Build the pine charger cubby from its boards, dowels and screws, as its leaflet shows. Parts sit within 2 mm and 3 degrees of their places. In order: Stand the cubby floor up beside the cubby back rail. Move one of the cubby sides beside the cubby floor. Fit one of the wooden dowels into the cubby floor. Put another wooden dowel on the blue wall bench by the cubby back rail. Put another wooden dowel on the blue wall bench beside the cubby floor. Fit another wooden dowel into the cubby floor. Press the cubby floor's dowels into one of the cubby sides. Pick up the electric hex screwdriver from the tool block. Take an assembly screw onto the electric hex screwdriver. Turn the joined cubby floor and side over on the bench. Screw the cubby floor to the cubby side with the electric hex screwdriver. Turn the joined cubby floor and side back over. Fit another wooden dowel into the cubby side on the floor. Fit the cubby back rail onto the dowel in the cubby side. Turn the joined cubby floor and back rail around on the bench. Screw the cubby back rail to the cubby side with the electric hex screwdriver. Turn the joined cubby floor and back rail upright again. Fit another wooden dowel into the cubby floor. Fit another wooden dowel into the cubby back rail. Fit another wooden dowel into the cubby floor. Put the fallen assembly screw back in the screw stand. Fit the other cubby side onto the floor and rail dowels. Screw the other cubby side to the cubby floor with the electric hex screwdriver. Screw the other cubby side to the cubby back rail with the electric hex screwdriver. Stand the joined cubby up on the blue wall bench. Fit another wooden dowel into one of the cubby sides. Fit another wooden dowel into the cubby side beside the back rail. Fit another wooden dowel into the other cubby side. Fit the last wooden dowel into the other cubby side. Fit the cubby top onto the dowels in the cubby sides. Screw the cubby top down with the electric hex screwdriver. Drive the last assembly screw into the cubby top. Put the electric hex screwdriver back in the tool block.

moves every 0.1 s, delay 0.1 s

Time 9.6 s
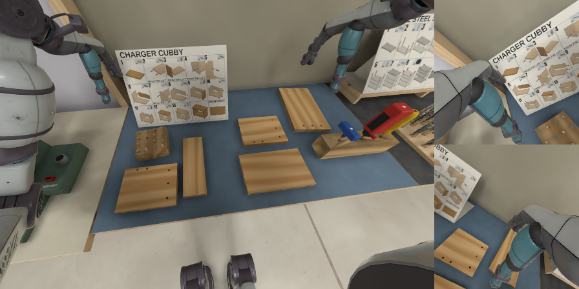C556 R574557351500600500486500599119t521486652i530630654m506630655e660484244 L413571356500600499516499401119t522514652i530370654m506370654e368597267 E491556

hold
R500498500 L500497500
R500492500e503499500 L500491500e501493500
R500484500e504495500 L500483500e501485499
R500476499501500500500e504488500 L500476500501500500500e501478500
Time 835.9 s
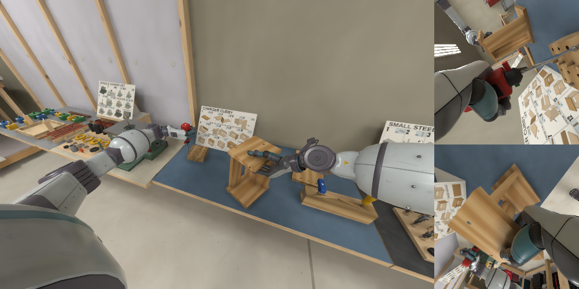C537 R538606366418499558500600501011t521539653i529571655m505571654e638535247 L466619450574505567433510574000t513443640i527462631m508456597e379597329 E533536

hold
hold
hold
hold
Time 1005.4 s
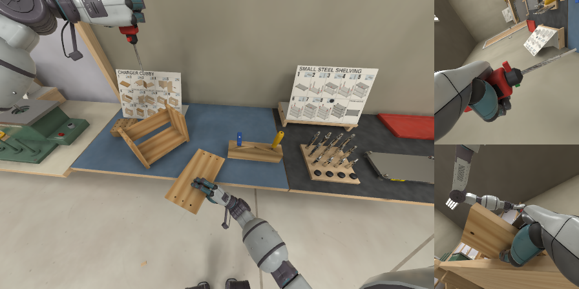C551 R476665320410503543497400500016t521537653i530573655m506572656e576656209 L440521400527510596404511525000t513444640i527462631m508456597e346564271 E495550

Rt505539484i499474489m500486493
Ri500474488m501486493
hold
hold
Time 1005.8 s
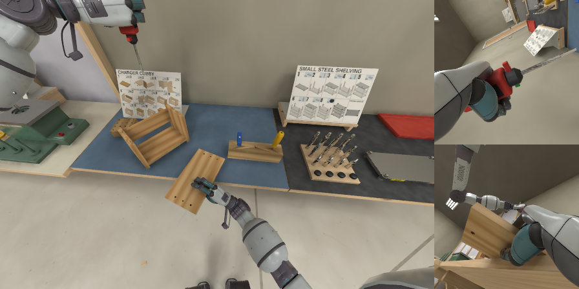C551 R475665320410503543497400501012t520540653i526571654m506572654e576656209 L440521400527510596404511525000t513444640i527462631m508456597e346564271 E495550

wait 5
Rt505538483i505473488
hold
hold
R500493500
R500486500
R500480499
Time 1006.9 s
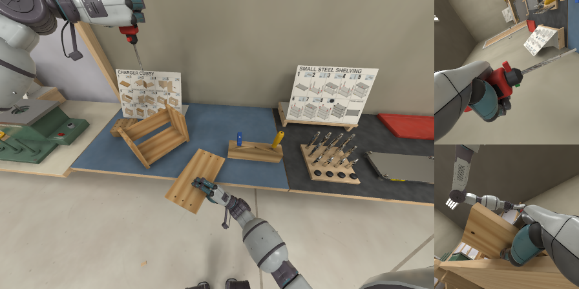C551 R475664320410503543497400501011t521540653i525571654m506571654e577656208 L440521400527510596404512525000t513444640i527462631m508456597e346564271 E495550

R501481499
R501487499
R500495499500500500500t502539484m500489495
R500499499
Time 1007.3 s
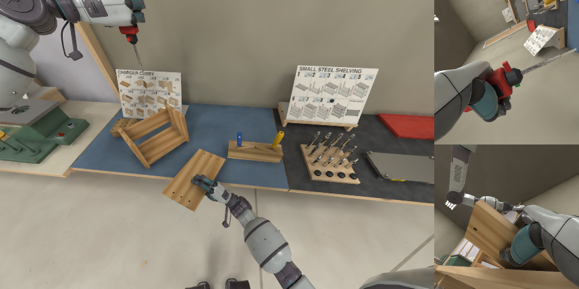C551 R476658320410503543497400501011t523539653i525572654m506569654e579656208 L440521400527510596404512525000t513444640i527462631m508456597e346564271 E495550

hold
Rt501539483m501490495
R500499500501500500500
R500496500
R500490499
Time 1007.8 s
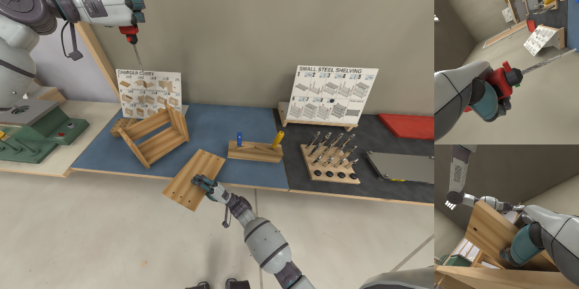C551 R476658320410503543497400501011t523539653i525571654m506569654e579656207 L440521400527510596404512525000t513444640i527462631m508456597e346564271 E495550

R500485499t500539483i504472487
R500484499
R500487499
R501493499t499539483i502473488
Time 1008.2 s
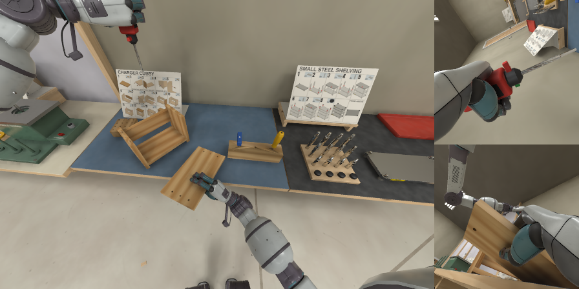C551 R475652320410504543497400501011t523539653i527571654m506570654e581655207 L440521400527510596404511525000t513444640i527462631m508456597e346564271 E495550

hold
hold
hold
R500499500t498539483i502472487e492501496
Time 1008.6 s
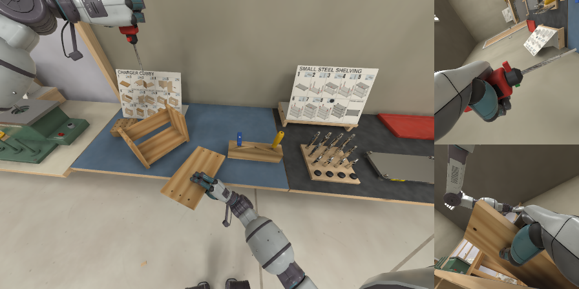C551 R476651319410504543497400501011t523539653i526572654m506570654e581655207 L440521400527510596404512525000t513444640i527462631m508456597e346564271 E495550

Re482503491
Re476503487
Rt498539483i498476489e474503487
Re473503488
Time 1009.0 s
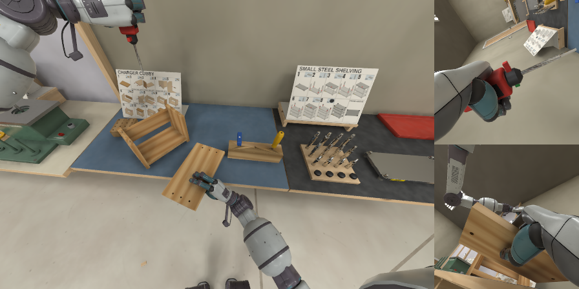C551 R475651320410503543497400501011t521539653i532570654m506571654e575656204 L440522400527510596404511525000t513444640i527462631m508456597e346564271 E495550

R501497500e472502487
R502481501i496478490m500487494e478501488
R503463500499500501500e492499490
R510453500495500505500
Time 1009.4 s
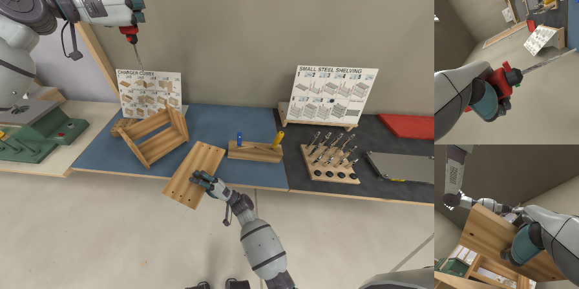C551 R476647320410503543497400501011t520539653i533570654m505572655e565657198 L440521400527510596404512525000t513444640i527462631m508456597e346564271 E495550

R518450501490501508500
R524450503487501510500t502539483i496477489
R525450502485501512500e510495485
R525452503485500512500i499475489e508495486
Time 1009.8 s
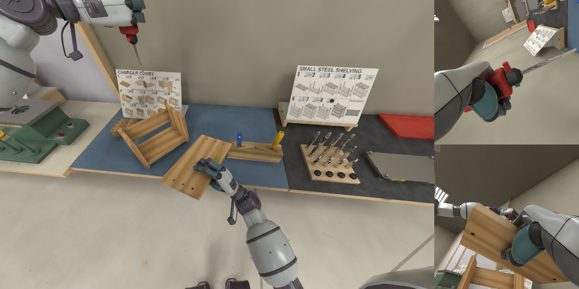C551 R483627321410501543507402517011t517540652i526572654m505571655e569655194 L440522400527510596404512526000t513444640i527462631m508456597e346564271 E495550

R523454503485500512500t505538484i505470487m502489495e508496487
R519459504485501512500
R514466505485501512500
R509472507485501512500i501473487
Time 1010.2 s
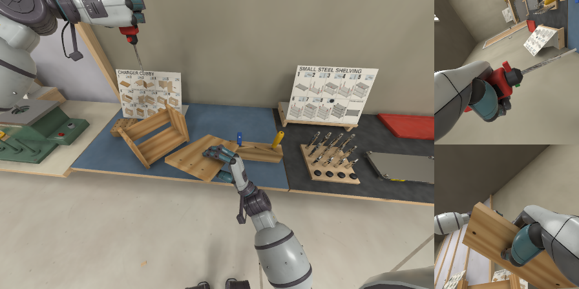C551 R491609323410496544522411539011t518539653i528571655m506571655e574653190 L440522400527510596404512525000t513444640i527462631m508456597e346564271 E495550

R505478509485501512500
R502483510485501512500
R499486510485501512500
R498488511485501511500
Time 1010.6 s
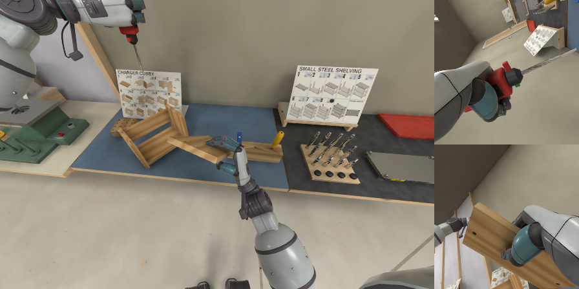C551 R493600327411492546536426557011t518539653i528571655m506571655e575653190 L440522400527510596404512525000t513444640i527462631m508456597e346564271 E495550

R497490511485501511500
R495492512485501511500
R494494512485501511500
R492495512485501511500
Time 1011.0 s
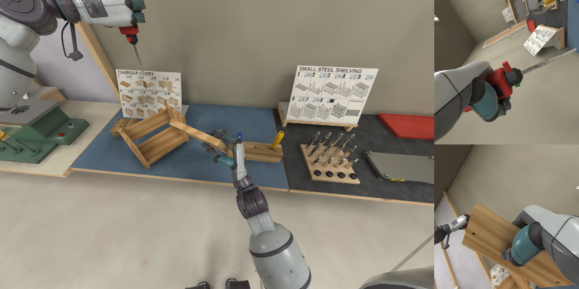C551 R492596332413488549547447571011t518540653i528571655m506571655e571654191 L440522400527510596404511525000t513444640i527462631m508456597e346564271 E495550

R492496512484501511500t506538484m500488494
R492496513484501511500
R492496513484500511500
R491497513485500511500e477504510
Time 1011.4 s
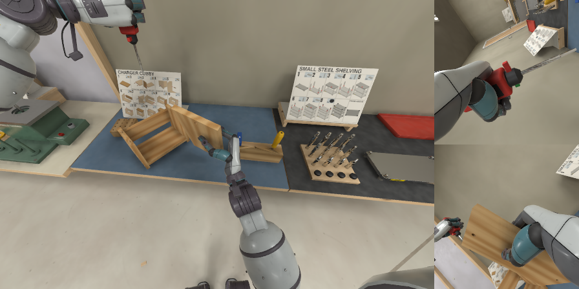C551 R489595338416486553554473579011t517540652i528571654m505572655e563656193 L440522400527510596404511525000t513444640i527462631m508456597e346564271 E495550

R491498513485500511500e474503510
R491498513484501511500t508538484e471503510
R490497513484501511500e474502514
R490498512484500511500e480503518
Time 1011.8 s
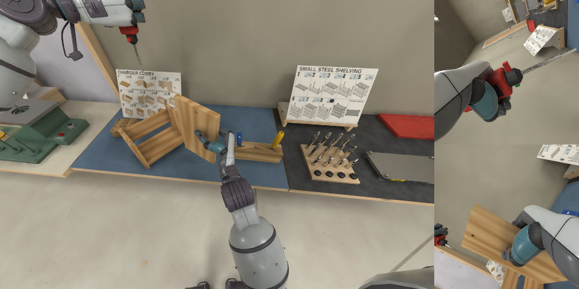C551 R486595344419485556557500582011t517540652i528571654m505572655e552657198 L440522400527510596404511525000t513444640i527462631m508456597e346564271 E495550

R490497513485500511500e484503523
R490498513484500511500e486503526
R490497514484500511500e487502529
R489498514484500511500t510538484e488501531
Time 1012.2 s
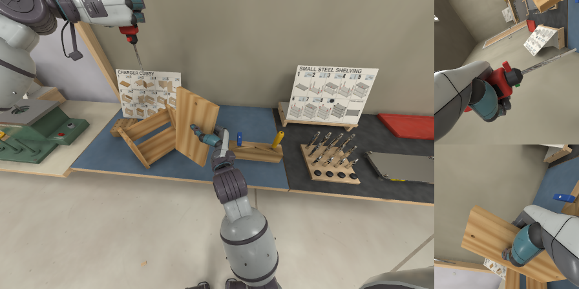C551 R482594350421485560555527579011t516540652i528571654m505572655e545658206 L440521400527510596404511525000t513444640i527462631m508456597e346564271 E495550

R488498513484500510500e489501533
R487497514484500510500e488500536
R487498514484500511500e489499537
R486498515484500511500e489497538
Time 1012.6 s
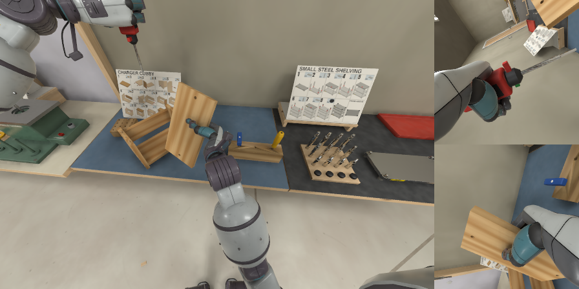C551 R477594356424487564549552570011t516540652i528571654m505573655e541659219 L440522400527510596404511525000t513444640i527462631m508456597e346564271 E495550

R485498515484500511500e488496539
R483497516484500511500e487494541
R481499516484500511500t512538484e487493541
R479498517484500511500e487491540
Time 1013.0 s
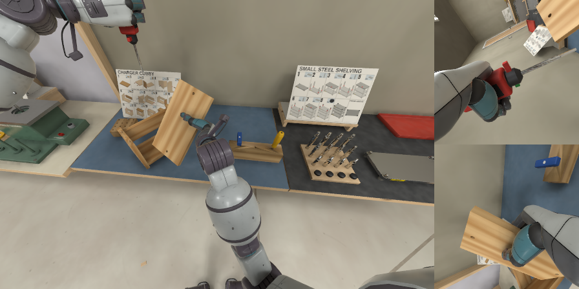C551 R471594363427489567540574555011t516540652i528571654m505573655e536657234 L440522400527511596404511525000t513444640i527462631m508456597e346564271 E495550

R478499517484500510500e487489540
R474498518484499511500e490487544
R471500519483499511500e494486547
R466500521484500511500e495483548
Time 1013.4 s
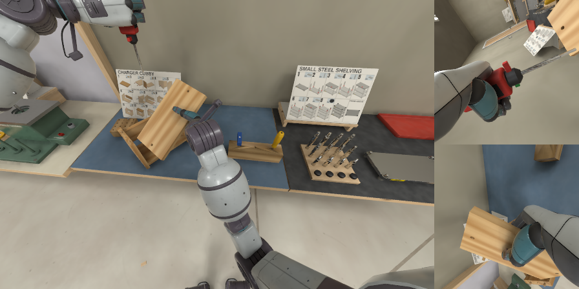C551 R461594370428493569527589537011t516540652i528571654m505573655e531653250 L440521400527510596404512525000t513444640i527462631m508456597e346564271 E495550

R463501522484500510500e496480548
R460502522484499510500t513538484e498478549
R461502522484499510500e488478540
R462503522485500510500e468481520
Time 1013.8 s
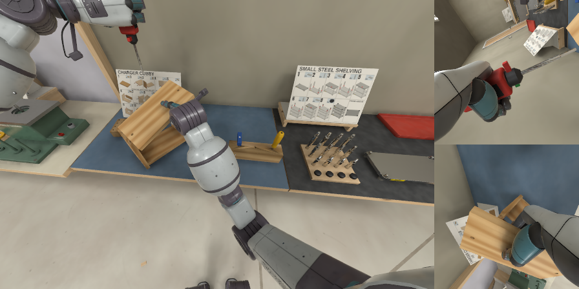C551 R446596380429498571513598516011t517540652i528571654m505573655e530646270 L440522400526510596404512525000t513444640i527462631m508456597e346564271 E495550

R465505520486500510500e455484505
R476514512491500507500
R489521505496500504500t514538484
R499517500
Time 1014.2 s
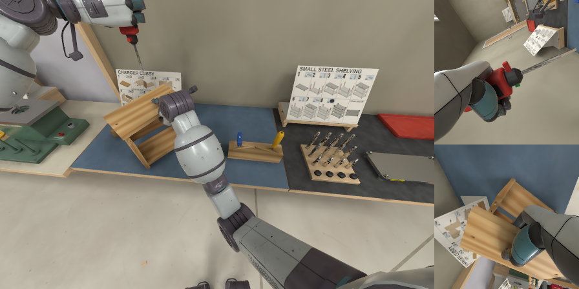C551 R434601387430502571502600500011t517540652i528571654m505573655e517640274 L440522400527510596404512525000t513444640i527462631m508456597e347564271 E495550

R502506499
hold
R500499500499500500500
hold
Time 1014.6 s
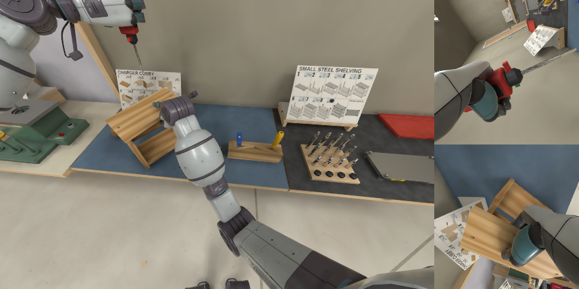C551 R434604387430501571501600500011t517540652i528571654m505573655e517641272 L440521400527510596404511525000t513444640i527462631m508456597e346564271 E495550

hold
R501499499499500501500t515539484
R501499499
R500502499498500502500
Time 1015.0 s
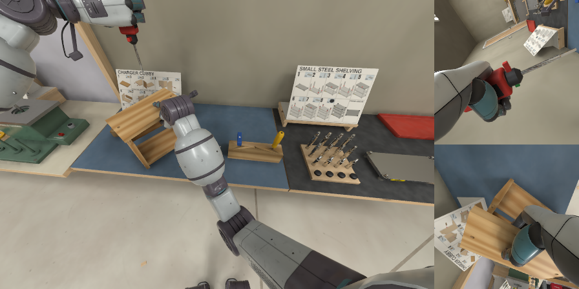C551 R434604387430502571501600499011t518540652i528571654m505573655e517641272 L440522400527510596404512525000t513444640i527462631m508456597e346564271 E495550

R500508500496502503500e492501492
R500513500494503504500e487502487
R499515499494502503500e488502486
R499516499496501502500
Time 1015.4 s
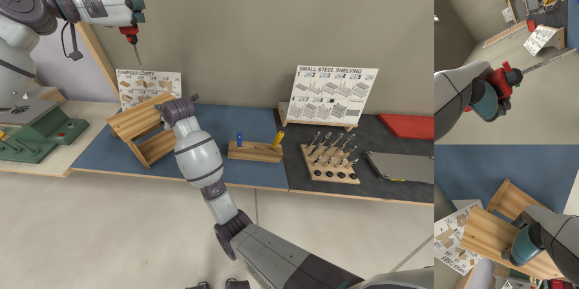C551 R434608387431503573498600493011t518540653i528571654m505573655e514641269 L440522400527510596404512525000t513444640i527462631m508456597e346564271 E495550

R501516499498501501500
R501513500
R501506499
R500501499
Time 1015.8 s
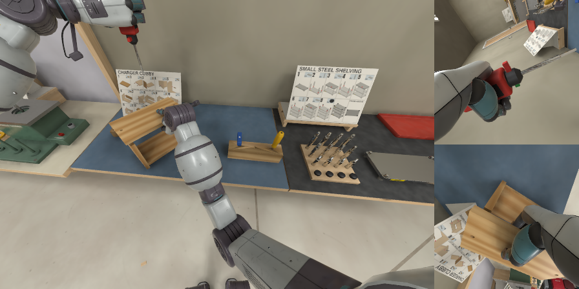C551 R434614387432505573497600491011t518540653i528571654m505573655e513643266 L440522400527510596404512525000t513444640i527462631m508456597e346564271 E495550

R500499499t515539483
hold
hold
hold
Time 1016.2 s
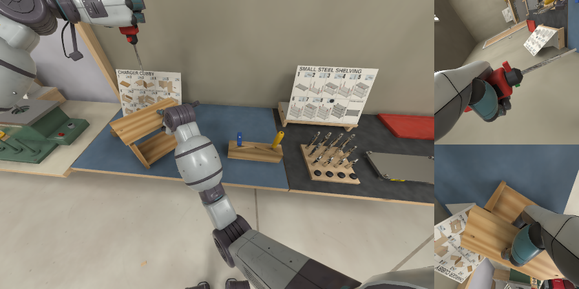C551 R434615387432505573497600491011t518540653i528571654m505573655e513643265 L440522400527510596404512525000t513444640i527462631m508456597e346564271 E495550

R500497499
hold
hold
hold
Rt516539483 L485507502495503504500
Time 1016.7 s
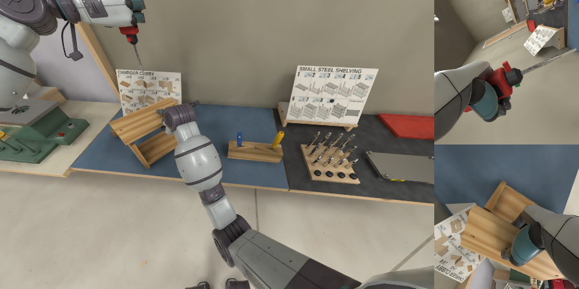C551 R434614387432505573497600491011t518540653i528571654m505573655e513643265 L440522400527510596404512525000t513444640i527462631m508456597e346564271 E495550

L470514504490507507500
R500499500 L461517506487509508500
L462518506487510508500
L463518506487509509500
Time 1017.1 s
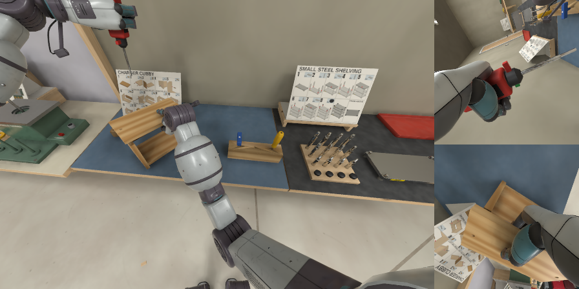C551 R434614387432505573497600491011t519540653i528571654m505572655e513643266 L431527401533522592405507532000t513444640i527462631m508456597e346564271 E495550

L463518506487509509500
R501498499500500501500 L463517506487509509500
L463518506487509509500
L463518507486509510500
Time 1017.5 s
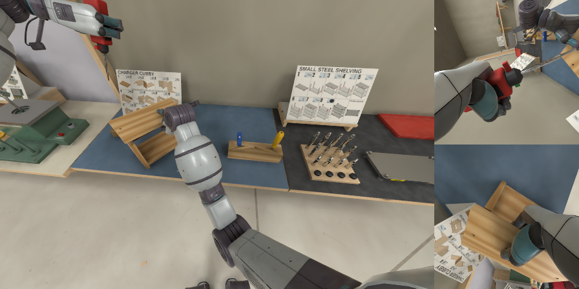C551 R434614387432505573497600491011t520540653i528571654m505572655e513643265 L416536403541540582410503544000t513444640i527462631m508456597e348560276 E495550

R500499500 L463519507486508510500
L464518507487508510500
L466517506488508510500
L479509503491505507500
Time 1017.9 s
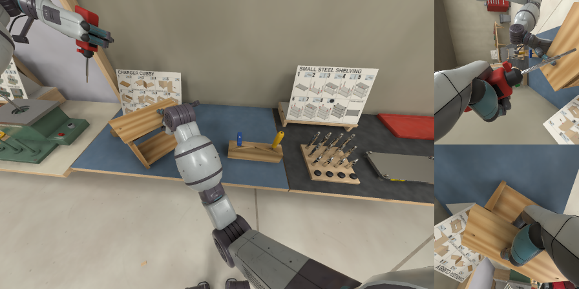C551 R434614387432505573497600491011t520540653i528571654m505572655e513643265 L401545405545557569416501555000t513444640i527462631m508456597e354553285 E495550

L492503500
hold
hold
hold
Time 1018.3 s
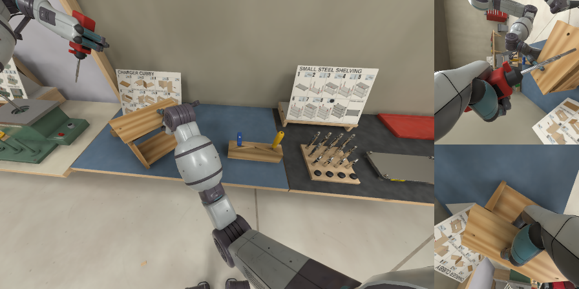C551 R434614387432505573497600491011t520540653i528571654m505572655e513643265 L395548406545564562419501559000t513444640i527462631m508456597e357549289 E495550

L500499500
R500501499502500500500e505502500
R500503498505501498500e511505498
R500504498506501498500
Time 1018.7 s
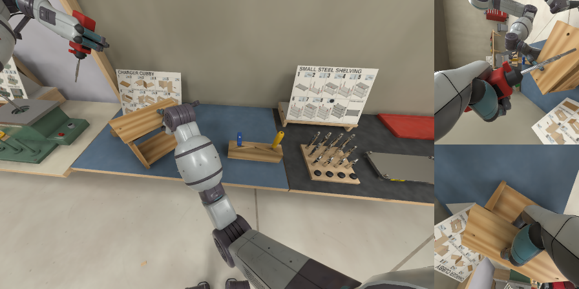C551 R434614387432504573497600492011t520540653i528571654m505572655e514643265 L395548406545564562419500558000t513444640i527462631m508456597e357549289 E495550

hold
hold
hold
hold
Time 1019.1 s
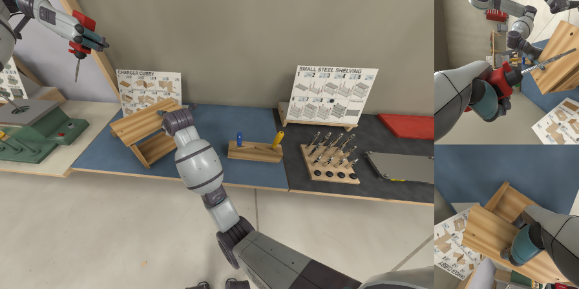C551 R434615387433502574499600497011t520540653i528571654m505572655e516644264 L395548406545564562419500558000t513444640i527462631m508456597e357549289 E495550

hold
R500502499500500500500
R500504499501501499500
R500506499
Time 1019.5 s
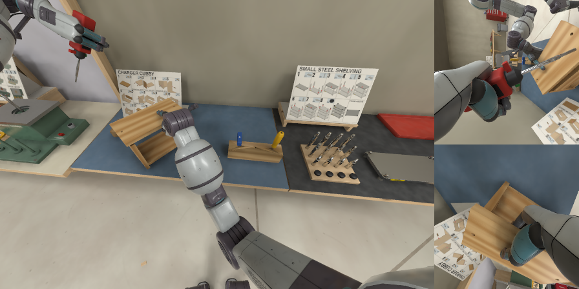C551 R434616387433502574500600498011t520540653i528571654m505572655e516644264 L395548406545564562419500558000t513444640i527462631m508456597e357549289 E495550

R500505499
R500505499
R501505499
Re505502500
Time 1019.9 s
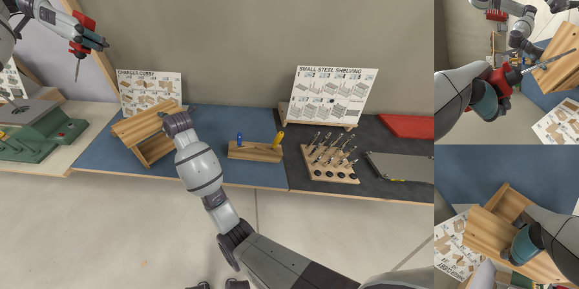C551 R434618387433501574501600499011t521539653i528571654m505572654e516645263 L395548406545564562419500558000t513444640i527462631m508456597e357549289 E495550

hold
R501504500
hold
R501505500
R500508499
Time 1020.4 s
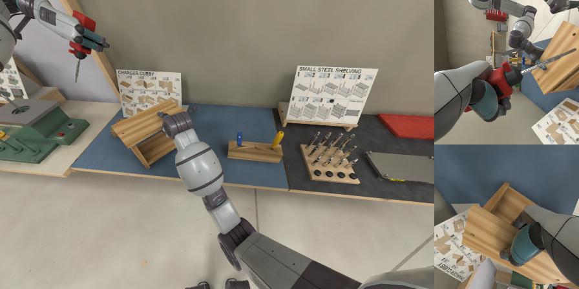C551 R433618387433501574501600499011t521539653i528570654m505571654e517645264 L395548406545564562419500558000t513444640i527462631m508456597e357549290 E495550

R500512499
R500512499
Rt512542482i501476489m501491496
hold
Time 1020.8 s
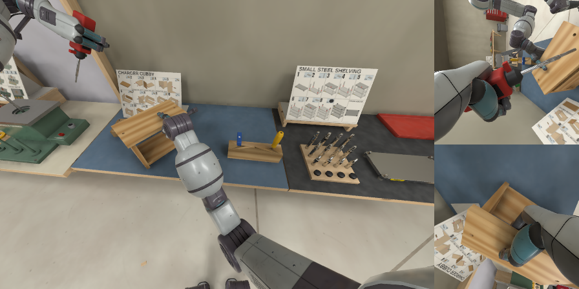C551 R433619387433500574500600500012t523537654i528568653m505569654e517646263 L395547406545564562419500558000t513444640i527462631m508456597e357549290 E495550

hold
R501509501t505523493i502488495m500497498
Rt500501500i501500500m499500500
Rt500501500i501501500m500501500
